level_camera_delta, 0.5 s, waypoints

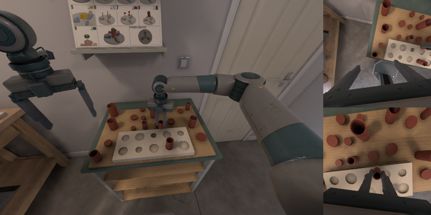R -4 488 440, 0 100 1, 99 0 -16, 30. L -323 280 275, 0 100 0, 90 0 44, 128. Base. Camera 595, 0 64 77, 100 0 0

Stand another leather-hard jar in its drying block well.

R455510460500500501498 L500500500 B500500500
